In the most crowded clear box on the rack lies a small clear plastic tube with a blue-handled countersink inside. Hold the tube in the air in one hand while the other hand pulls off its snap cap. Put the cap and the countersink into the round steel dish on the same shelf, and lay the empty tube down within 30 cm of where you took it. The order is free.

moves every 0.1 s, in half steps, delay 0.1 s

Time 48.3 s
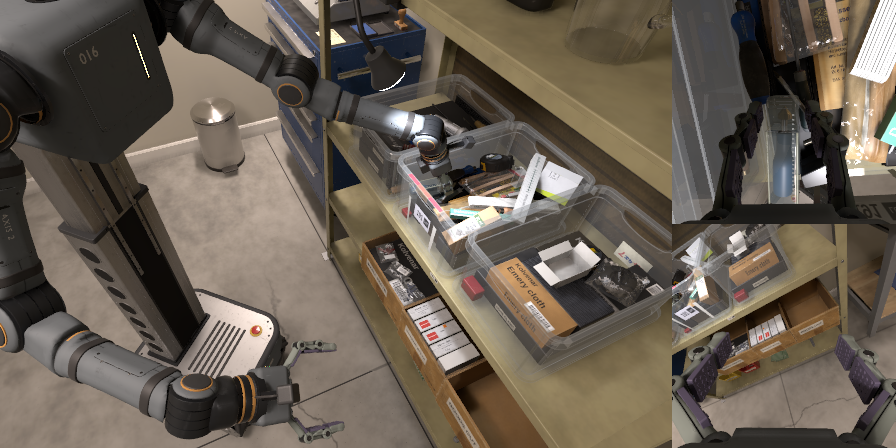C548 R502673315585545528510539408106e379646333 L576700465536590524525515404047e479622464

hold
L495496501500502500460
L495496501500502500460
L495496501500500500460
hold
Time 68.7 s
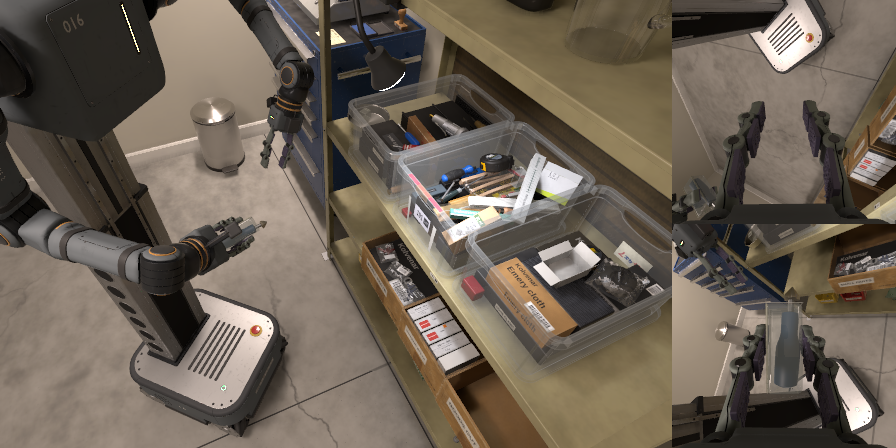C548 R448670395533551579551561439033e352639380 L459680463467587464573548549042e431595539

R442504512499492497500 L464406338459434541500
R452504511 L466406339457432544500
R468502506 L470412349457430549500
R482500503 L475422363459434548500
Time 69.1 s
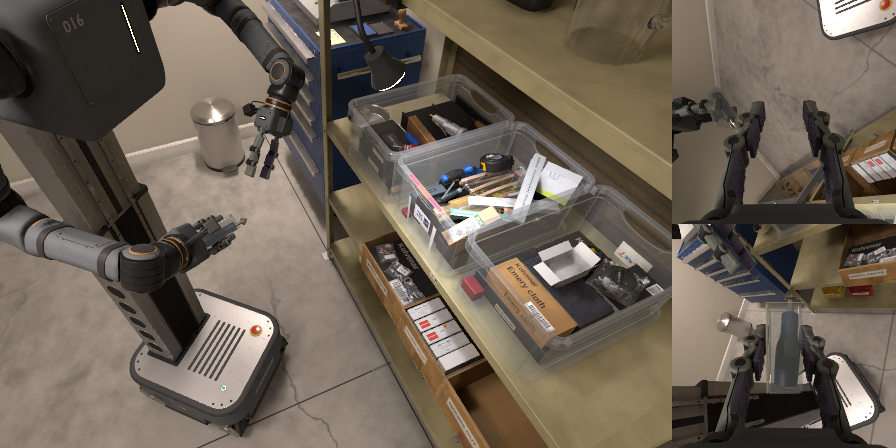C548 R439671397530552580554560441033e346637380 L455667440468572439545569557042e424604536

R493498500500498500500 L482448394468448537500
L487472425479466523500
L492494451490482513500
L495502469
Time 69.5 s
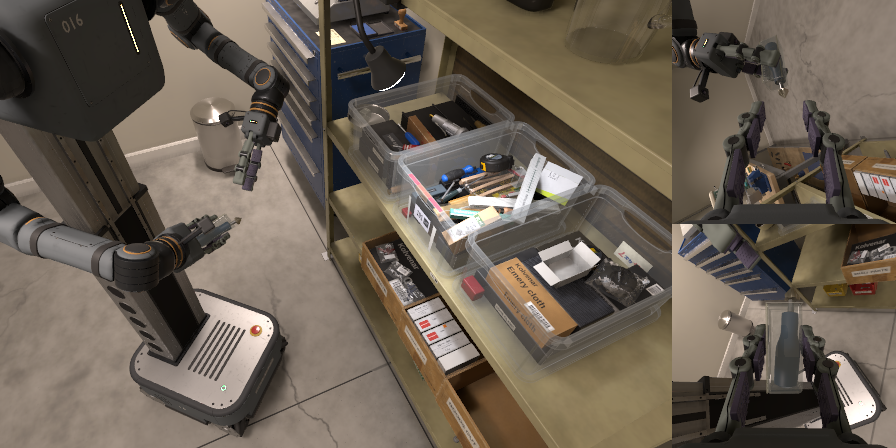C548 R437671397530552580555560441033e344636380 L451658422477553418511585551042e406620524

L497504482
hold
hold
hold
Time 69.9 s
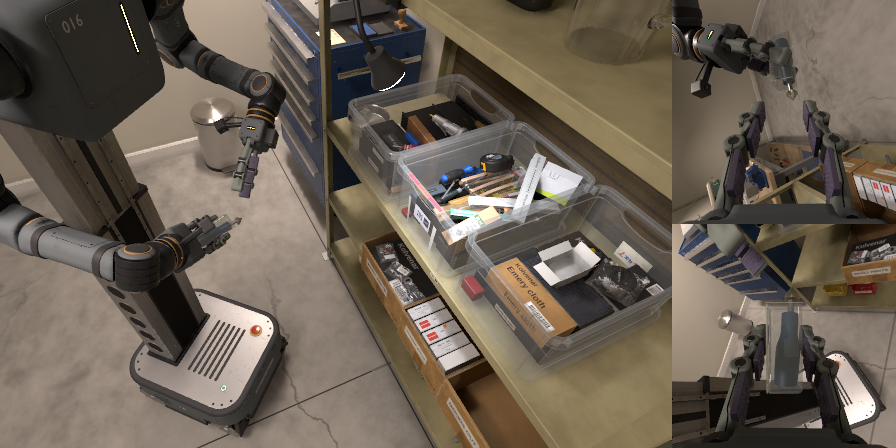C548 R437671397530552580555560441033e345636380 L451659418478550416507586550042e400627516

hold
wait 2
R498500499 L499500502
R498502499 L501502503
hold
